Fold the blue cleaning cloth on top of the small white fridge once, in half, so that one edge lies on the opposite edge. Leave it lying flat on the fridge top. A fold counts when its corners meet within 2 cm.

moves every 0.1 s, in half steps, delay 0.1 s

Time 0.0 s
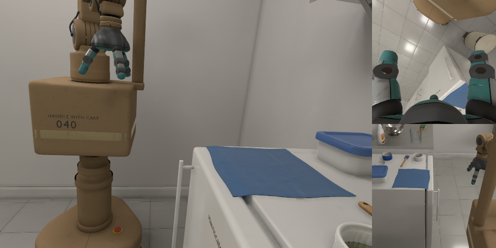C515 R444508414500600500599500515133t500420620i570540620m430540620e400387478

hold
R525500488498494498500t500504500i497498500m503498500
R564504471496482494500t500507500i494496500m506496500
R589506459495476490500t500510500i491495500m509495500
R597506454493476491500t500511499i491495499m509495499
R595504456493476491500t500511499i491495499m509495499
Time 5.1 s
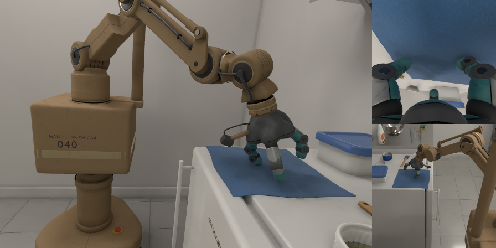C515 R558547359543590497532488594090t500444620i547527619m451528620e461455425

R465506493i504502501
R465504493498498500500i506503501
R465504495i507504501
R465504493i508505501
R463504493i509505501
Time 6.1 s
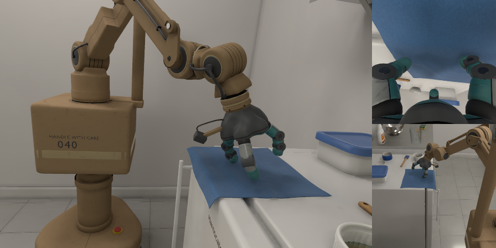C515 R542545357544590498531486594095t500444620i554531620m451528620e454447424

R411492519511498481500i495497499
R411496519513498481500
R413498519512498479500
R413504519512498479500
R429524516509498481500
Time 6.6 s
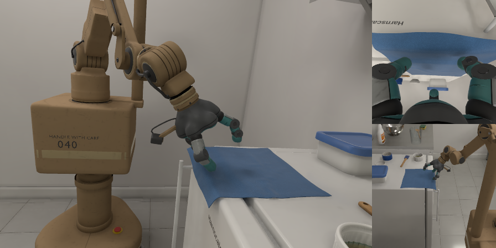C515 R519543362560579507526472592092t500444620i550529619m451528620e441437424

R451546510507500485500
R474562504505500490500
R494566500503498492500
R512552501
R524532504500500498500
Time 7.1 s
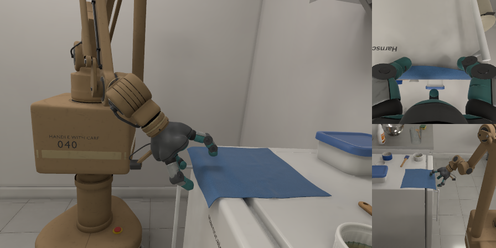C515 R510557364569571511522465591092t500444620i550529619m451528620e438444415

R533512507
R533502505
R520500504
hold
R500498500
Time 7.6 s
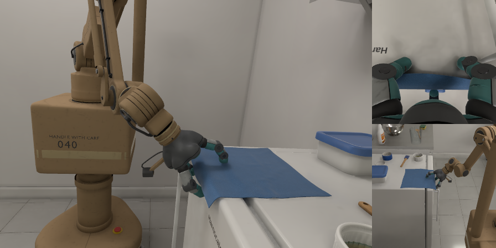C515 R517560365570571511522465591092t500444620i550529619m451528620e443448414

hold
hold
hold
hold
hold
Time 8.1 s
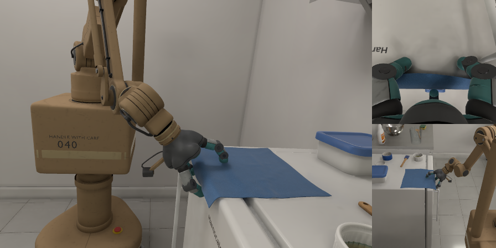C515 R517560365570571511522465591092t500444620i550529619m451528620e443448414

R498490500t500501500i498499500m501499500
R496480498t500504500i496497500m504498500
R494476496t500508500i493496500m507496500
R496478496t500511500i491495500m509495500
R496480498t500512500i489494500m510494500
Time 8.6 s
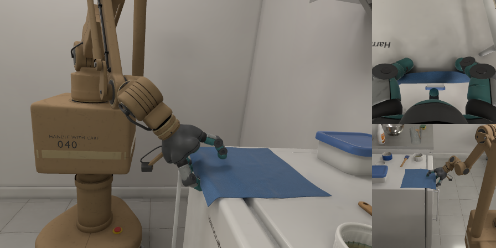C515 R516556364570571511522465591083t500449620i545526619m455526620e442446415

R496480500t500512500i490494500m510494500
R496482500t500512500i490494500m511494500
R498484500t500512500i490494500m511494500
R502486500t500512500i490494500m511494500
R506488502t500513499i489494500m511494500
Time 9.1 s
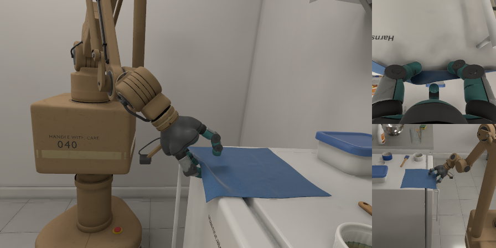C515 R515552364570571510522465591053t500464621i533519620m469518620e440442417

R508490503t500515499i489493500m511494500
R508492503t500516498i487493499m512493502
R502498502t500515499i488493502m513493501
R496504500t500507499i488493500m508495500
R494504498t500506499i493496501m507496498
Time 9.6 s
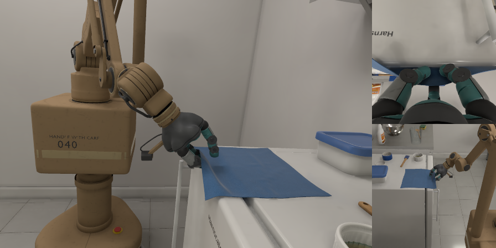C515 R516550365570571511522465591019t500483620i518511622m482510623e439441418

Ri495497499m505497498
hold
hold
R500496500t500502500
R504486500t500504500
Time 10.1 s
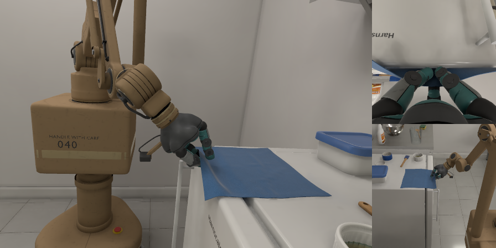C515 R515550364570571511522465591007t500487619i512507621m488507621e439441418

R512464503499500510500
R522444504498500520500t500504498m497502501
R535436507496500524500t500504498
R545438508496502524500i503502501
R555446510496502524500
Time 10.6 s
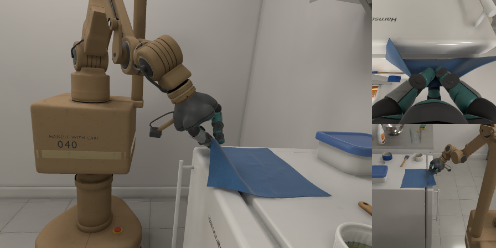C515 R521538365558581509527470592004t500491619i512507621m488507622e439434425

R561454509496500524500
R569466509496500524500i502501501
R573476510496502524500t500503498
R575488512496502524500t500502499
R573498512496500524500
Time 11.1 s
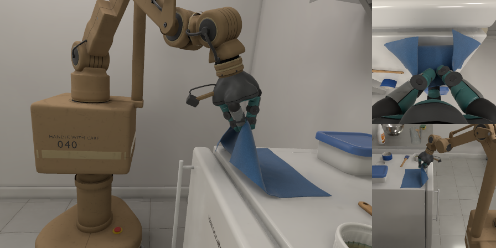C515 R539528368537593506534481592006t500492618i515509623m487507622e447434432

R571510510496500524500
R567518509496500524500
R561526509494500525500t500503498
R555532508496500524500
R547538506496502522500t500501499
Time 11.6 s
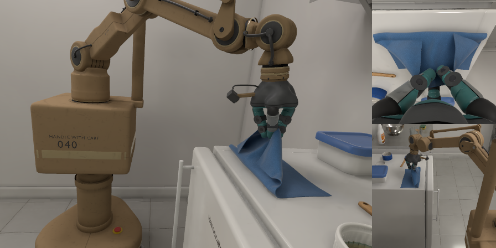C515 R557533370514599502537493593006t500492618i515509623m487507622e463451431

R539542505496502522500
R531542506497500514500
R524542504t500501500
R516540505t500504497i490494493m510494493
R512538503502500498500t500512491i479488483m521488483
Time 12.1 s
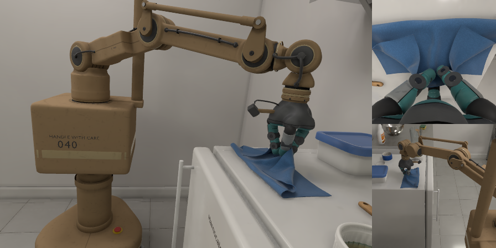C515 R567544371501600500538500593006t500492618i515509622m487507622e475475430

R510526501509500491500t500518485i473484474m528484472
R506514498519500484500i477487477
R502508498522502480500
R500506498523502482500i478487477
R498502498515502489500t500518484
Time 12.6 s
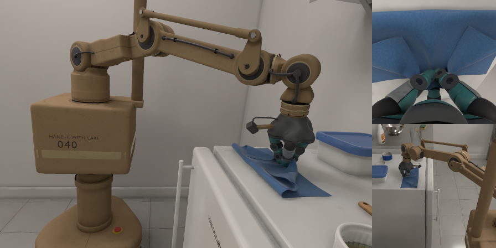C515 R569550371512598513538483591000t500493618i508505619m489506621e474480427

hold
Rt500520483i477487475m527484471
hold
R500500500t500519483
R500500506t500513489i483490483m521488480
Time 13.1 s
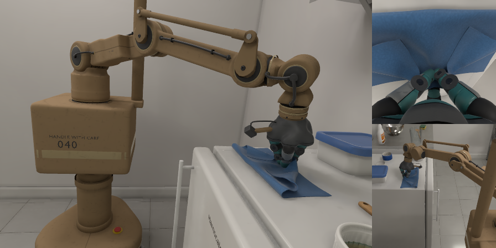C515 R568550371515597518537478590000t500493618i508505619m489506620e473480425

R503500510498502502500t500500497i498499497m507496493
Rt500489501i508505500m494503499
Rt500487502i511506501m492505499
Rt500485503i511506500m491505498
Rt500487502i507504501m493504500
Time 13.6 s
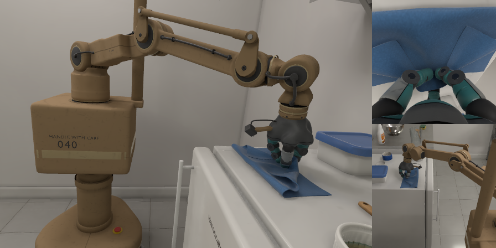C515 R569550373514598517538479590010t500486617i514508619m486508619e474480426

Rt500489503i503501501m497502501
R500502500i500500501
Rt500497501i497498498m502499498
Rt500502499i492495494m508496495
R505502508500502500500t500494502i501500499m499500499
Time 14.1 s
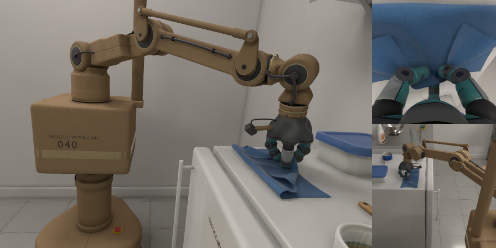C515 R569550373514598517538479590020t500479617i517510619m482510619e474479426

R510498519500506500500t500472506i524514505m477513505
R514496525498506500500t500455504i539523506m460523505
R514500525498504500500t500457502i540523502m459524501
R512506521498502502500t500460498i531518498
R511510517498502502500t500462493i519511496
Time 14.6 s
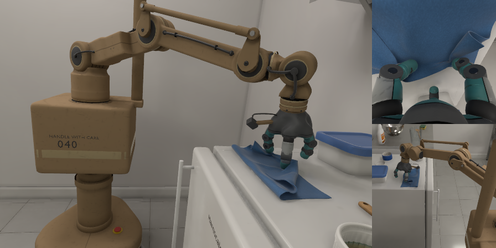C515 R572548378514598514542481589086t500450622i547527623m452528623e475476429

R511510517500502500500t500468491i510506497m492505498
R511508517500502500500t500478491i504502498
R509504517500502500500
R509502517498502498500t500505503i499499500m502499500
R509498515t500516507i495497501m506496501
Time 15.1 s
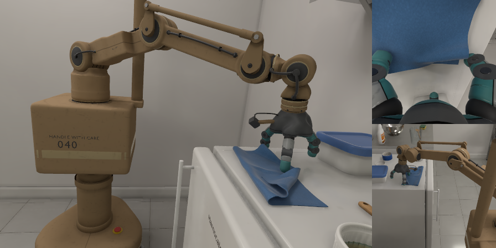C515 R574549383513599511544485588129t500414613i560535620m440535620e476475432

R507498513498500500500t500520508i491495502m510494501
R504494504t500518505i491495501m509495501
R502490494t500511502i495497500m505497500
R500490470502500496500m501499500
R500490448501498492500t500502499m500500499
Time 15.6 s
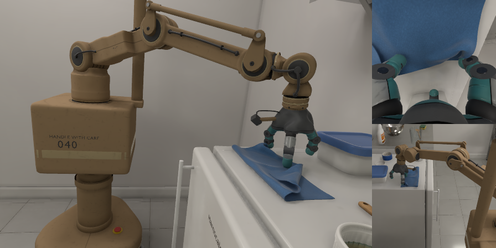C515 R576547383514599509544486589101t500435620i552530621m449529621e477474433

R501492434503498484500t500497499i507504499m492505499
R500492428502498476500t500494499i509505499m490506499
R496490426502498470500
R496492428503500468500
R497488440504500470500
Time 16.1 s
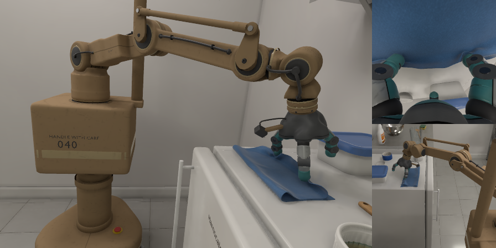C515 R576545365533594511538476589116t500431619i559534620m441534620e473480425

R498484454502500476500
R498486472501500486500
hold
hold
hold
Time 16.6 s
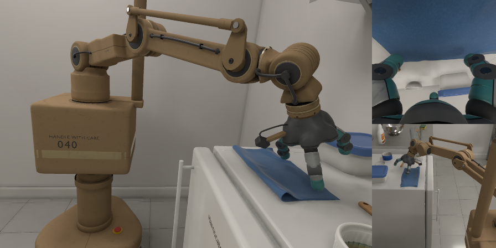C515 R576543356546588513534469589119t500430619i560535620m440535620e469481419

R486468499t500499500i501501500
R472438496t500496500i504502500m496502500
R460430501498498502500t500492500i507504500m493504500
R456440507497498508500t500491500i508505500m491505500
R457454517493496519500
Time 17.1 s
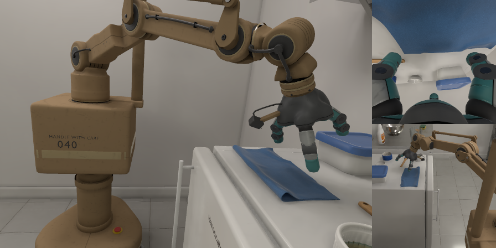C515 R569531356545589512534470589130t500425619i565538620m435538620e465469420

R458464523490492529500
R456470528489490533500
R452472530487492533500
R450472532487492533500
R454474530488492531500
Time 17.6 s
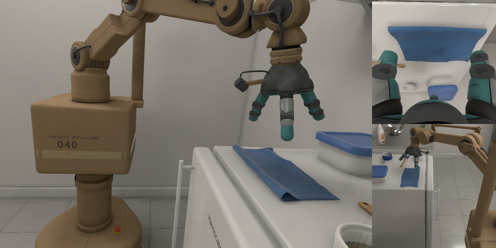C515 R557522363519598505534489594133t500420619i570540620m430541619e463455427

R473484518494494521500
R491494507
hold
hold
hold
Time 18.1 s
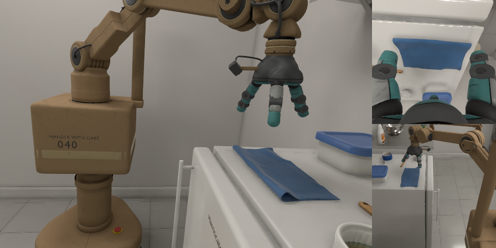C515 R552519366507600502531496595133t500420619i569540620m430540620e462450431

hold
hold
hold
hold
hold
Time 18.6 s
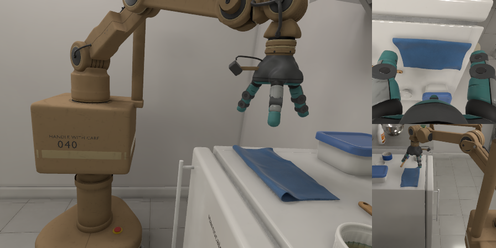C515 R552519366507600502531496595133t500420619i569540620m430540620e462450430

hold
hold
hold
hold
hold
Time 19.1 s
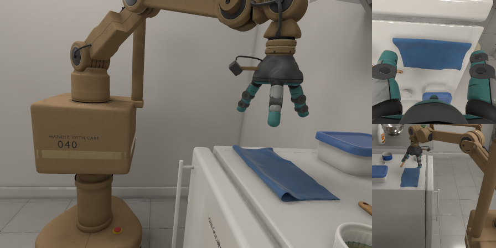C515 R552519366507600502531496595133t500420619i569540620m430540620e462450430

hold
hold
hold
hold
hold
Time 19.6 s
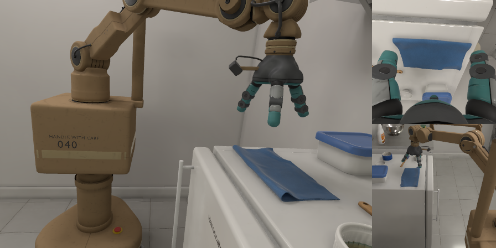C515 R552519366507600502531496595133t500420619i569540620m430540620e462450430

done
